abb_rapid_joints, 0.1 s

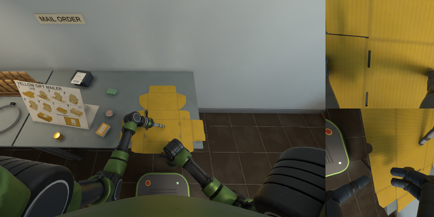R joints -43 -20 108 8 -96 44, 305 -53 30, 47 -1 -88, 88 -2 47, 40, tips 0 -29 129, 12 28 130, -12 28 130. L joints -9 -2 84 40 -69 83, 484 99 -1, 22 1 -98, -1 -100 -1, 126, tips 0 103 127, 12 -102 129, -12 -103 128. Torso joints 716. Base. Head 0 60. Camera 97 0 925, 50 0 -87, 0 -100 0
T_ROB_R: MoveAbsJ [-43.0,-19.9,107.5,8.3,-96.3,44.4], vmax, fine, tool0;
T_ROB_R: g_MoveTo 40.1;
T_ROB_R: Set_thumb [0.0,-28.9,129.1];
T_ROB_R: Set_index [11.5,28.3,130.4];
T_ROB_R: Set_middle [-11.5,28.3,130.4];
T_ROB_L: MoveAbsJ [-8.6,-1.7,83.9,40.1,-69.4,83.1], vmax, fine, tool0;
T_ROB_L: g_MoveTo 126.1;
T_ROB_L: Set_thumb [0.0,103.0,126.6];
T_ROB_L: Set_index [11.5,-102.3,128.6];
T_ROB_L: Set_middle [-11.5,-102.7,128.2];
Set_torso [715.5];
Set_base [0.0,0.0,0.0];
Set_head [-0.1,60.0];

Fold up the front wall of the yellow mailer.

T_ROB_R: MoveAbsJ [-42.9,-19.8,107.0,8.2,-96.0,44.0], vmax, fine, tool0;
T_ROB_R: g_MoveTo 40.4;
T_ROB_R: Set_thumb [0.0,-29.1,129.2];
T_ROB_R: Set_index [11.5,28.4,130.4];
T_ROB_R: Set_middle [-11.5,28.4,130.4];
T_ROB_L: MoveAbsJ [-8.5,-2.0,83.1,40.4,-69.1,82.4], vmax, fine, tool0;
T_ROB_L: Set_thumb [0.0,101.7,127.9];
T_ROB_L: Set_index [11.5,-102.1,128.9];
T_ROB_L: Set_middle [-11.5,-95.7,133.2];
Set_base [0.0,-0.1,0.0];
